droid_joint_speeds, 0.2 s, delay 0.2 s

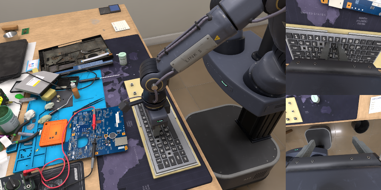R joints -5 3 -6 88 -20 88 0, 392 -317 305, 0 0 -100, 0 -100 0, 110. L joints -6 42 -8 90 -19 49 13, 518 210 35, 0 0 -100, 0 -100 0, 21. Torso joints 419. Base. Camera 634 619 596, -15 -71 -69, -97 26 -6

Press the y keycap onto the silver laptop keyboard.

[0.00, 0.00, 0.00, 0.00, 0.00, 0.00, 0.00, 0.00, 0.00, 0.00, 0.00, 0.00, 0.00, 0.00, 0.00, 0.97, 0.000, 0.000, 0.000, 0.00]
